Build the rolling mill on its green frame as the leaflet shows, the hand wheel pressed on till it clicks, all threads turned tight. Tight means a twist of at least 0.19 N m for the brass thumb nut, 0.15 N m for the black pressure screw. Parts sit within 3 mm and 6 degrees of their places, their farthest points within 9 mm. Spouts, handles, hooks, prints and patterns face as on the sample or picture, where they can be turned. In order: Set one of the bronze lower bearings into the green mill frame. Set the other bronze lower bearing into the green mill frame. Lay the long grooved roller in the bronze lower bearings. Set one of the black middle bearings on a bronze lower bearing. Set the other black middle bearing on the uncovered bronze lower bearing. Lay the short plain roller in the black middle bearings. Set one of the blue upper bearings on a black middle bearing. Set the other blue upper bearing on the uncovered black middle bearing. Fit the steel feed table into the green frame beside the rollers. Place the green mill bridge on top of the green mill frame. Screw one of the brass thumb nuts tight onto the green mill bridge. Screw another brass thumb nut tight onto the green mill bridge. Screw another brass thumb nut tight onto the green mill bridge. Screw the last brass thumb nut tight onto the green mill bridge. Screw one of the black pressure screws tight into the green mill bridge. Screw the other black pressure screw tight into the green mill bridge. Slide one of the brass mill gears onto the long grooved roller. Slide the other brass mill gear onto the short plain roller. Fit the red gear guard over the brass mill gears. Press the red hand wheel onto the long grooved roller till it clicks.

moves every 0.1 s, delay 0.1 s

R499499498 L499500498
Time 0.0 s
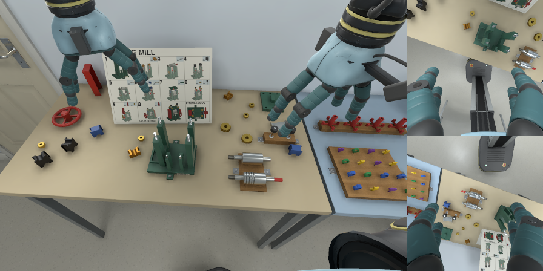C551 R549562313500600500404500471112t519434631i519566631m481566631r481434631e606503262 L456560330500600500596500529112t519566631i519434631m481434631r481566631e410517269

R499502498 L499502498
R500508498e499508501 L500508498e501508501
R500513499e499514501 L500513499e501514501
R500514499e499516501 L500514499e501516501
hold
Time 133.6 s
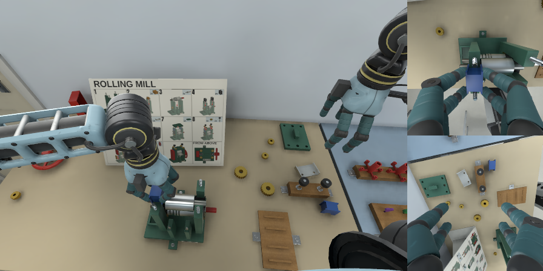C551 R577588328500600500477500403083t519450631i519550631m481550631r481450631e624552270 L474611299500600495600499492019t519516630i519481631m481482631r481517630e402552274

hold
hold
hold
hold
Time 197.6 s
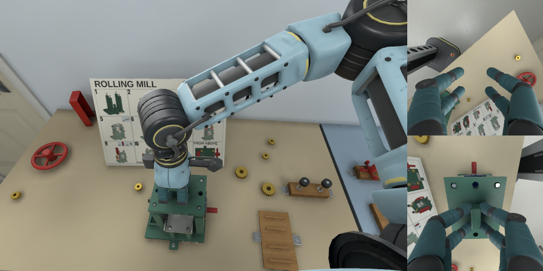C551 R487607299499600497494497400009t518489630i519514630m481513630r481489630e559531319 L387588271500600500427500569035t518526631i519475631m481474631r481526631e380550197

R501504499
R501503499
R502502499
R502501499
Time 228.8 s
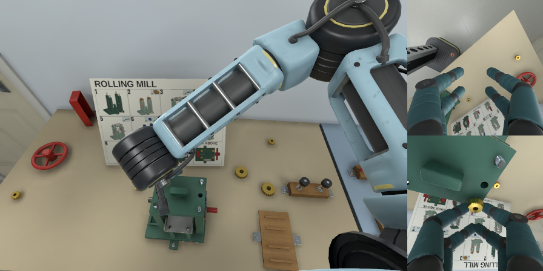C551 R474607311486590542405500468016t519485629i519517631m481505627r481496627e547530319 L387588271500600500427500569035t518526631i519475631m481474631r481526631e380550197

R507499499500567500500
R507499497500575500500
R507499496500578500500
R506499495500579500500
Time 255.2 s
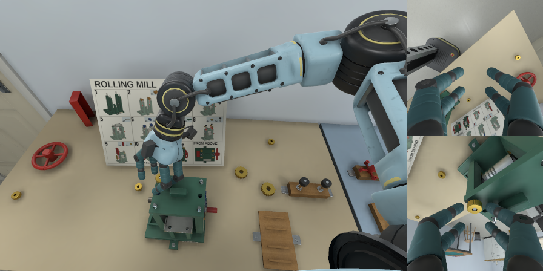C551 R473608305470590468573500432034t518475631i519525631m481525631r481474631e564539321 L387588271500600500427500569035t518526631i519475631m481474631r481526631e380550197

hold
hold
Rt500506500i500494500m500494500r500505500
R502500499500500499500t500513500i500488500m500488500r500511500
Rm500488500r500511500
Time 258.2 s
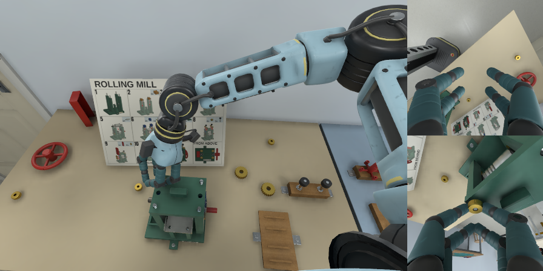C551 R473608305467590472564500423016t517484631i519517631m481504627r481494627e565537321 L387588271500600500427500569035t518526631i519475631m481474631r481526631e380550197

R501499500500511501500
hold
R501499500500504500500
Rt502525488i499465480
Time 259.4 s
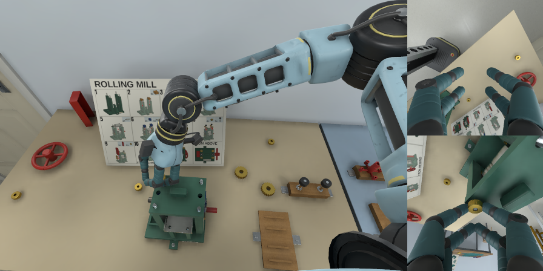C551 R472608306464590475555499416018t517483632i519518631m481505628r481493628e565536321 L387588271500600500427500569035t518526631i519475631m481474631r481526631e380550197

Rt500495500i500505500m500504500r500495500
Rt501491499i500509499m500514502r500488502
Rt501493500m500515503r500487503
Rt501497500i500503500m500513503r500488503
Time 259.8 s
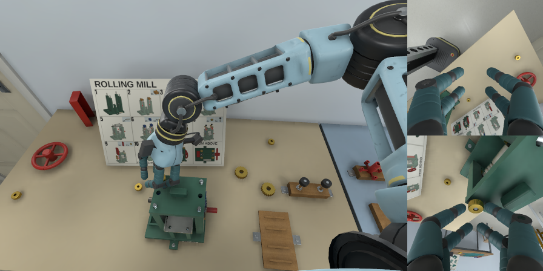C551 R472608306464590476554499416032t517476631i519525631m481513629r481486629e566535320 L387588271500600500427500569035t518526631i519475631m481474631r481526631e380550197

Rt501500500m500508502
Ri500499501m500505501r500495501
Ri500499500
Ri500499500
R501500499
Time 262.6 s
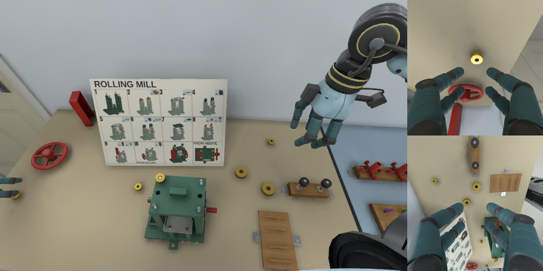C551 R562588325492600498488497401035t519474631i519526631m481526631r481474631e622551277 L352643315503590544400500507035t518526631i519475631m481474631r481526631e377560227

R540501506
R522501503
R509500501500502497500
R503500499500501498500
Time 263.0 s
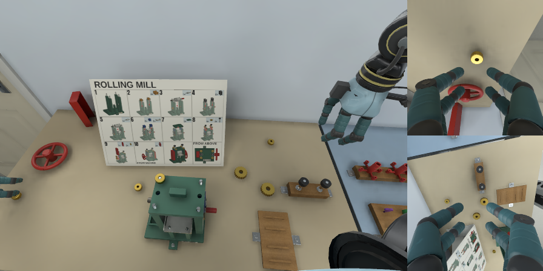C551 R577588328498600501478500403035t519474631i519526631m481526631r481474631e624558271 L352643315503590544400500507035t518526631i519475631m481474631r481526631e377560228

R501500499
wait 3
L501499500
hold
hold
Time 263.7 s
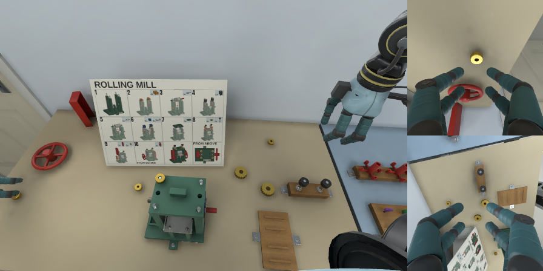C551 R578589328500600501477501403035t519474631i519526631m481526631r481474631e624558271 L352643315503590544400500507035t518526631i519475631m481474631r481526631e377560228

L501499499
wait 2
L499509501
L498519502
L498525502499499500500
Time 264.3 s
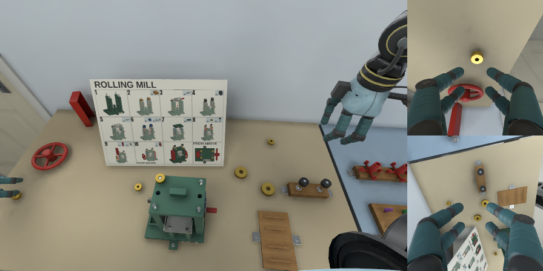C551 R578589328500600501477501403035t519474631i519526631m481526631r481474631e624558271 L352644316503590544400500507035t518526631i519475631m481474631r481526631e377560228

L499524502
L500516500
L500508499500500500500t500494500i500505500m500506500r500494500
R501499498 Lt500498500i500502500m500502500r500498500
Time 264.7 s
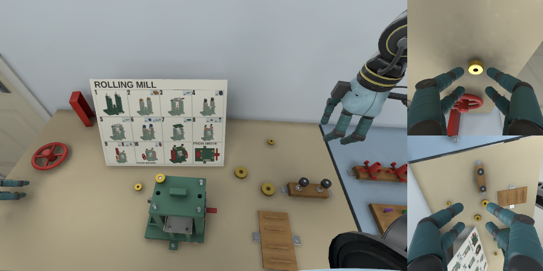C551 R578589328500600501477501403035t519474631i519526631m481526631r481474631e624558271 L351651316503590543400500506035t518526631i519475631m481474631r481526631e378564232

Lt500495499i500509498m500510498r500491498
Lt500495500i500504500m500505500r500495500
Lt500496500i500504500m500505500
Lt500499501i500503501m500503501r500497501
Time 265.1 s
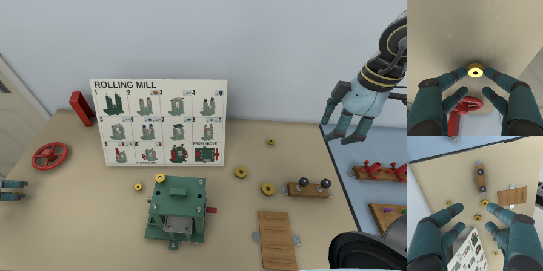C551 R578588328500600501477501403035t519474631i519526631m481526631r481474631e624558271 L351652316503590543400500506024t518520630i519481630m481481630r481519630e378564232

Lt500499500i500501500m500501500r500499500
L501500499t500493498i500509497m500509497r500491497
Lt500488495i500516493m500516493r500484493
Lt500486495i500520492m500518492r500482492
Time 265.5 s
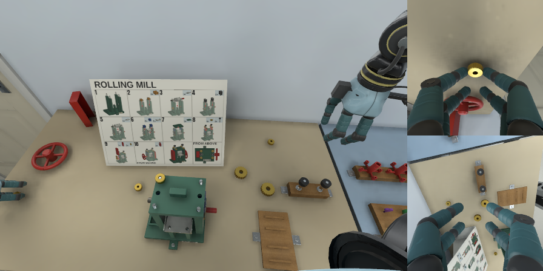C551 R578588328500600501477501403035t519474631i519526631m481526631r481474631e624558271 L351652316503590543400500506020t518518631i519482631m481487630r481514630e378564232

Lt500488495
Lt500487495i500520492m500509496r500490496
Li500520492r500491496
hold
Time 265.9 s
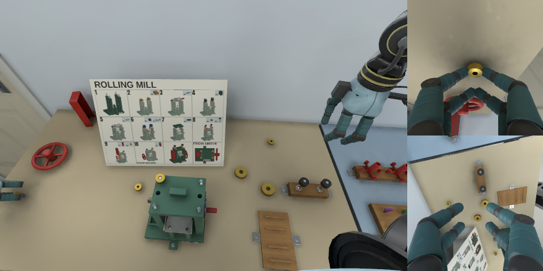C551 R578588328500600501477501403035t519474631i519526631m481526631r481474631e624558271 L351652316503590543400500506018t518517630i519483630m481494627r481506627e378564232

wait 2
L500492499
L500482499
L500466499
L501451499
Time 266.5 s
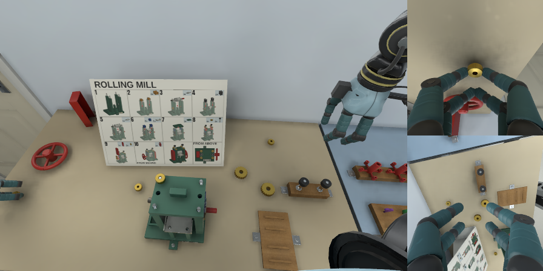C551 R578588328500600501477501403035t519474631i519526631m481526631r481474631e624558271 L351650316503590543400500506018t518517630i519483630m481494627r481506627e378564231

L501437499
L501430499
L501432499
L501442499
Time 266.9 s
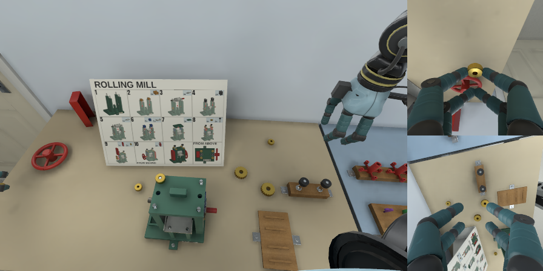C551 R578588328500600501477501403035t519474631i519526631m481526631r481474631e624558271 L351633316502590543400500506018t518517630i519483630m481494627r481506627e376557225

L500461499
L500479499
hold
hold
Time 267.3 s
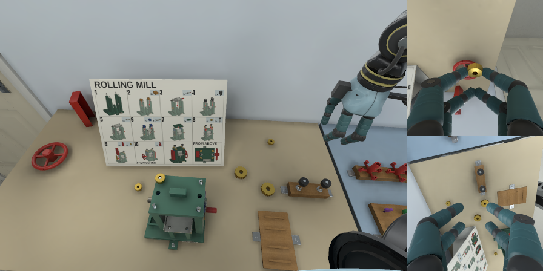C551 R578588328500600501477501403035t519474631i519526631m481526631r481474631e624558271 L351619316502590543400500506018t518517630i519483630m481494627r481506627e376554222

hold
hold
B496499500
B484498500
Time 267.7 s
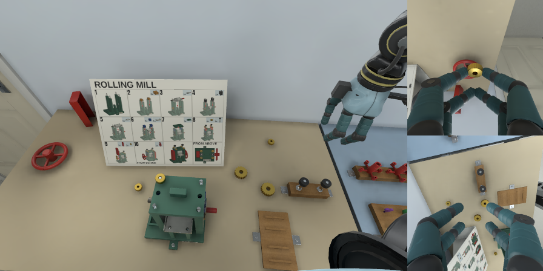C551 R578588328500600501477501403035t519474631i519526631m481526631r481474631e624558271 L351618316503590543400500506018t518517630i519483630m481494627r481506627e376554222

B468496499
B456494499
B450493499
B453493499
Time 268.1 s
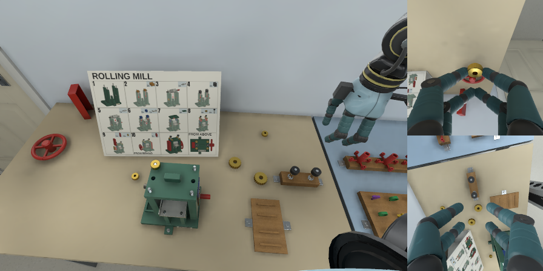C551 R578588327500600501477501403035t519474631i519526631m481526631r481474631e623559272 L352618315503590543400500506018t518517630i519483630m481494627r481506627e375553222

B462495499
B478497499
hold
hold
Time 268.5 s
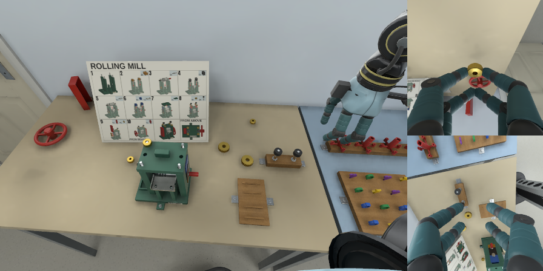C550 R578588329499600501477501403035t519474631i519526631m481526631r481474631e622558274 L351617317502590544400500506018t518517630i519483630m481494627r481506627e374554225

hold
hold
hold
hold
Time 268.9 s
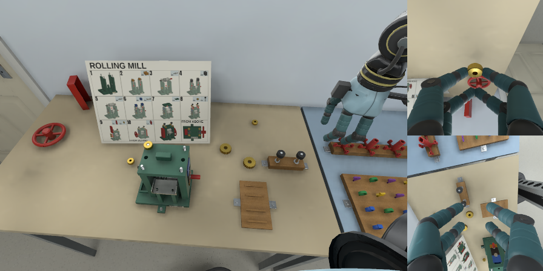C551 R578588328500600500477500403035t519474631i519526631m481526631r481474631e624558270 L352618316503590543400500506018t518517630i519483630m481494627r481506627e376554221

hold
hold
hold
hold
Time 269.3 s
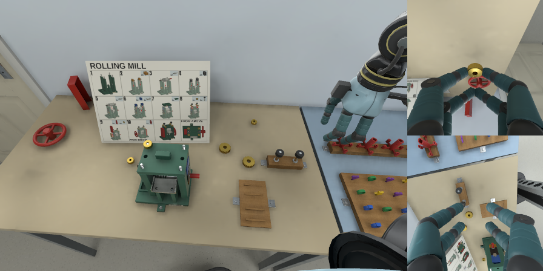C551 R578588328500600501477500403035t519474631i519526631m481526631r481474631e624558271 L351618316503590543400500506018t518517630i519483630m481494627r481506627e376554222

hold
L515494502
L531490508500501500500
L551485515
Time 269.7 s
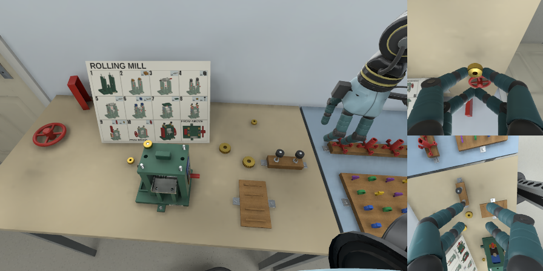C551 R578588328500600501477501403035t519474631i519526631m481526631r481474631e624558271 L353617317503590543400500506018t518517630i519483630m481494627r481506627e376554222

L565481518500502500500
L575479517500502500500
L579478515500502500500t500487496i500521491
L581480512501502500500
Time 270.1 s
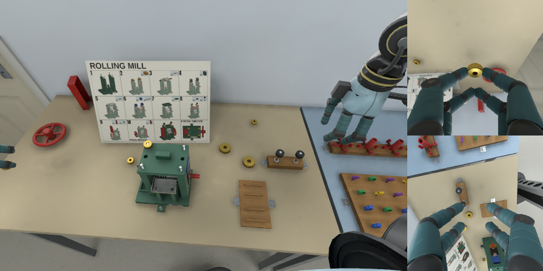C551 R578588328500600501477500403035t519474631i519526631m481526631r481474631e624558271 L373612323503590543400500508018t518517630i519483630m481494627r481506627e376553222

L582482509501503499500
L583484505e502495523
L583485502500503499500
L583487499
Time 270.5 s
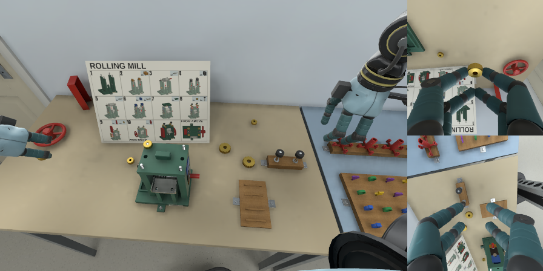C551 R578588328500600501477501403035t519474631i519526631m481526631r481474631e624558271 L399606326504590544401500510018t518517631i519483630m481494627r481506627e376552227

L583488497500502499500
L584488496500502499500
L583489495500503499500e514495545
L583489495e520493550
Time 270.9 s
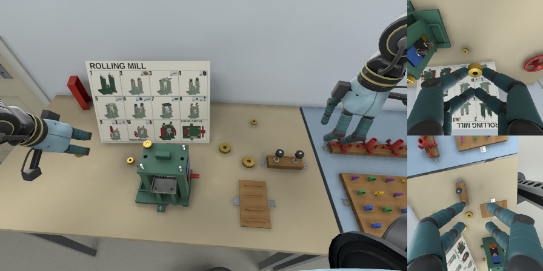C551 R578588328500600501477501403035t518474631i519526631m481526631r481474631e624558271 L425603326505590543401500512018t518517631i519483630m481494627r481506627e378551238

L582489493500503500500e523492551
L580491485e527495550
L573493478501502500500e528495544
L553502479
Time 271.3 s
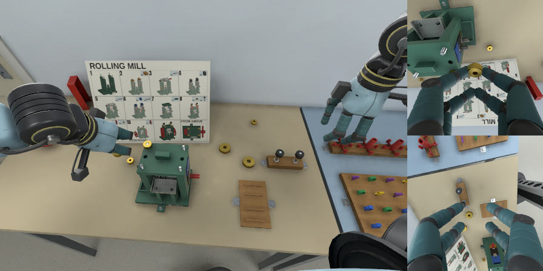C551 R578589328500600501477500403035t519474631i519526631m481526631r481474631e623558271 L451600324506590543401499515018t518517631i519483630m481494627r481506627e385549254

L531510484
L513512491500501499500
hold
hold
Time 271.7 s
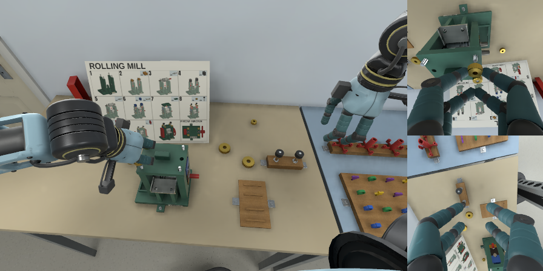C551 R578589328499600501477501403035t519474631i519526631m481526631r481474631e623558271 L462602320506590544401499516018t518517631i519483630m481494627r481506627e390549262

hold
hold
hold
hold
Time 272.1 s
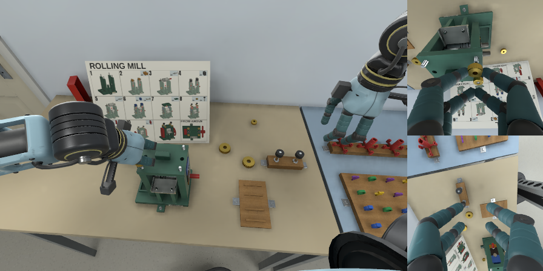C551 R578589328499600501477500403035t519474631i519526631m481526631r481474631e623558271 L462603319507590543401500516018t518517631i519483630m481494627r481506627e390550262

hold
L498500498
L498500498
L498500498
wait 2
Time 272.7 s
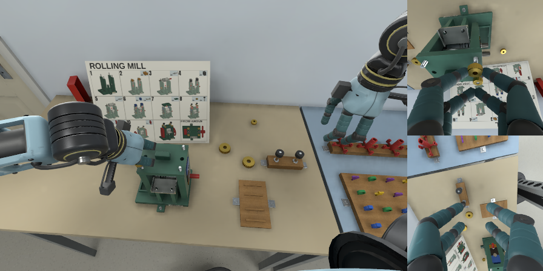C551 R578589328499600501477500403035t519474631i519526631m481526631r481474631e623558271 L462603319507590543401500516018t518517631i519483630m481494627r481506627e390550262

hold
L499500499
L499502500
L499504500
L499506500499501500500
L499507500
L499507499
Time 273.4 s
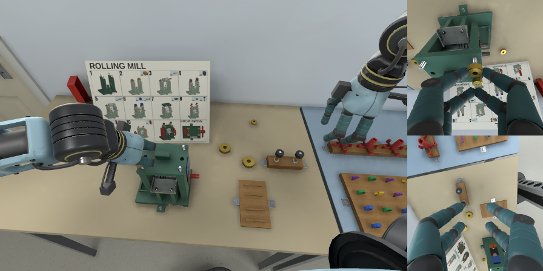C551 R578589328499600501477500403035t519474631i519526631m481526631r481474631e623558271 L462604320507590543401500516018t518517631i519483630m481494627r481506627e390550262

L499507499
L499506498
L499504499
hold
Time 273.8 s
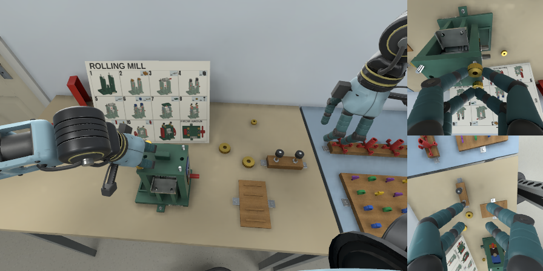C551 R578589328499600501477500403035t519474631i519526631m481526631r481474631e623558271 L462606320507590542401500517018t518517631i519483630m481494627r481506627e390551262

hold
hold
L501500498500523500500t500484493i499526487m500514492r500486492
L503500497500547500500t500473486i499540474m500528480r500472480
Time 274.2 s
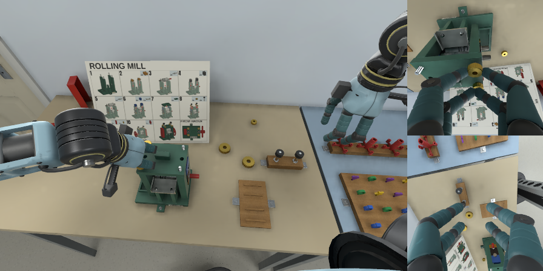C551 R578589328499600501477500403035t519474631i519526631m481526631r481474631e623558271 L462607320507590543401500517018t518517631i519483630m481494627r481506627e390552262

L504500495500566500500t500467479i500547462m500535469r500465469e485498480
L504499494501573499500i500547461
L503499493501576499500t501467479i500548460m500535468r500465468
L502499492501577499500
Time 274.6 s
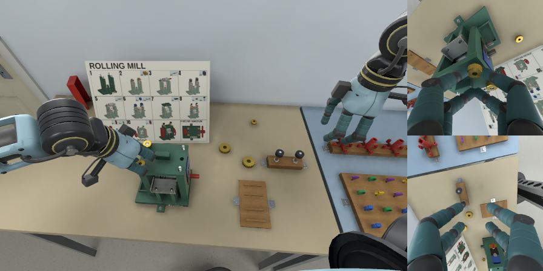C551 R578588328499600501477500403035t519474631i519526631m481526631r481474631e623558271 L464607319528591531427500568016t518516630i519483630m481496627r481505627e386551257

L500499492501578499500
L499499491501578499500
L497499492500578499500
L496499492500578499500
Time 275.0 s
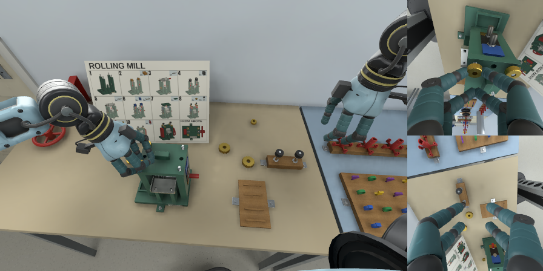C551 R578588328499600501477501403035t519474631i519526631m481526631r481474631e623558271 L465607316542591499502500600016t519515630i519483630m481496627r481505627e388554261

L494499493500578499500
L493499494500578499500
L492499495500578500500
L492499496500578501500e541490529
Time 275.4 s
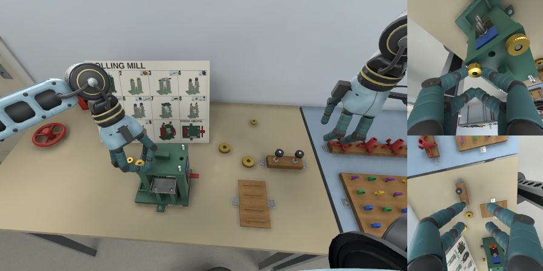C551 R578588328499600501477501403035t519474631i519526631m481526631r481474631e623558271 L464607313528591468576499565016t519516630i519483630m481496627r481505627e399555272

Re500499500 L492499498500578501500e539476525
L492499500500578501500e536464520
L492499501500578501500e532461515
L492499503500577501500e525465509
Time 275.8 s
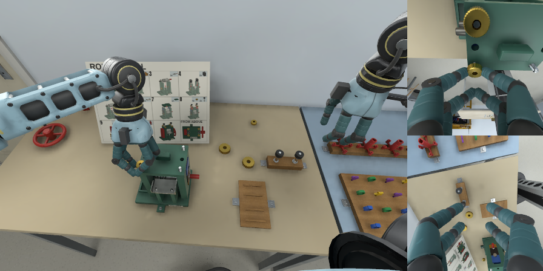C551 R578589328500600501477501403035t519474631i519526631m481526631r481474631e623558271 L461608312495591458599499486016t519516630i519483630m481496627r481505627e411550280

L493499504500577502500e520468505
L494499505500578501500e510473500
L496499506500578501500e502478497
L497499506500578501500e493482493
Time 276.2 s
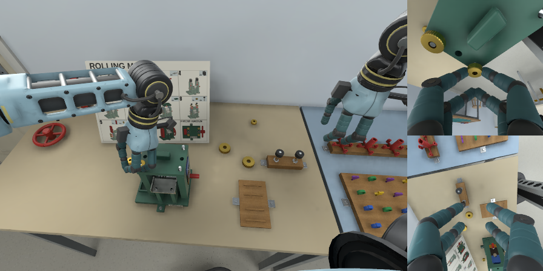C551 R578589328499600501477500403035t519474631i519526631m481526631r481474631e623558271 L458607314465591477555500417016t519516630i519483630m481496627r481505627e417540282

L499499507501578501500e486485490
L501499506501578501500e479486486
L502499506501577501500
L503499504500573501500t499474487i500540473m500529478r500471478
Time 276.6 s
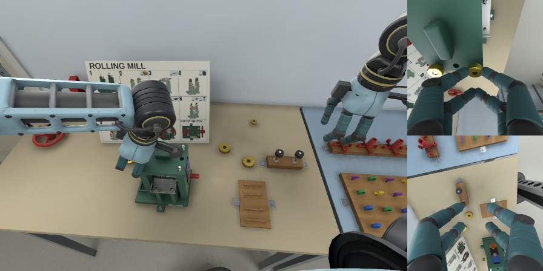C551 R578588328499600501477500403035t519474631i519526631m481526631r481474631e623558271 L457607317459590512473501404016t520516630i519484630m481496627r481505627e414534279

L503499502500553501500t500491497i500516494m500511494r500489494
L502499501500531500500t500501500i500499500m500499500r500501500
L501500499500513500500t500503500i500497500m500497500r500503500
L500500499t500504500i500496500m500496500r500504500
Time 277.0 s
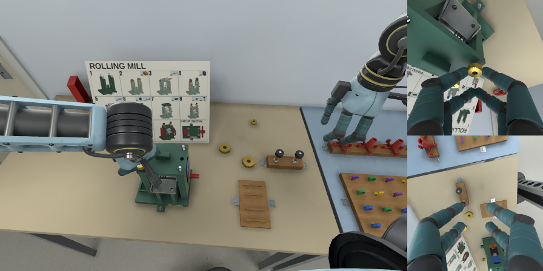C551 R578589328499600501477500403035t519474631i519526631m481526631r481474631e623558271 L459607319474590535421501439019t520517630i519482631m481494627r481506627e406532274

Lt500506500i500495500m500489502r500511502
Lt499507501i500495500m500487503r500513503
Lt499502501i500498500m500488503r500512503
L499499498500496500500m500492502
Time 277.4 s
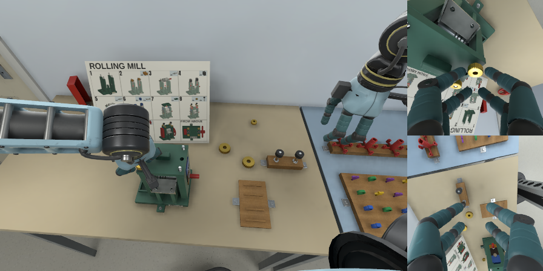C551 R578589328499600501477500403035t519474631i519526631m481526631r481474631e623558271 L459607319476590536418501443031t519524630i519477631m481485629r481515629e405532273

L497497497500476500500m500495501r500504501
L496494496500453500500r500503501
L497492494500435501500
L498492493500426501500
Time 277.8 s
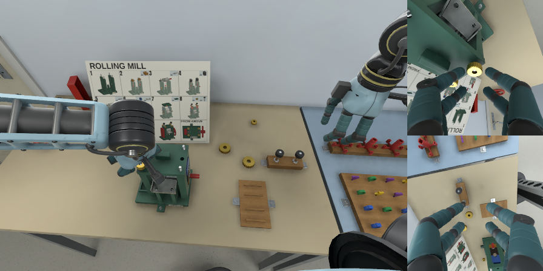C551 R578588328500600501477501403035t519474631i519526631m481526631r481474631e623558271 L458607319469590530432501427031t519523631i519476631m481478631r481522631e408532275

L499494491500423501500
L499496491500422500500e522511513
L500498491500422500500
L502499492500422500500
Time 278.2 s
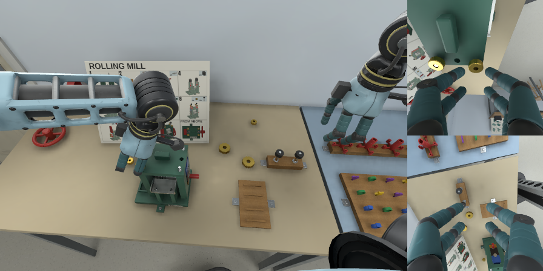C551 R578589328499600501477500403035t519474631i519526631m481526631r481474631e623558271 L457605316457590497507500400031t519523631i519476631m481477631r481523631e416535281

L503499492500422500500
L504499494500422501500
L505499495500422501500
L506500496500422500500e477505490
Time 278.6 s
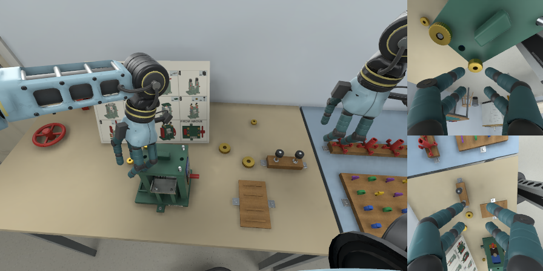C551 R578589328499600501477501403035t519474631i519526631m481526631r481474631e623558271 L459604313475590465580500440031t519523631i519476631m481477631r481523631e417539282

L506499498500421500500
L506499500499421499500
L505499501499421499500
L505499502499421499500
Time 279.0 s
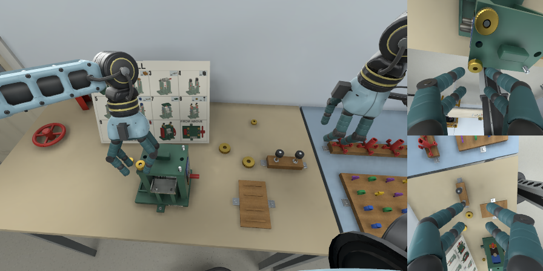C551 R578589328499600501477500403035t519474631i519526631m481526631r481474631e623558271 L462604312510590458598500522031t519523631i519476631m481477631r481523631e408541277

L504499503500421499500e461493466
L503499504500421499500e465487464
L502499505500421499500e470483464
L500498505500421498500e478478467
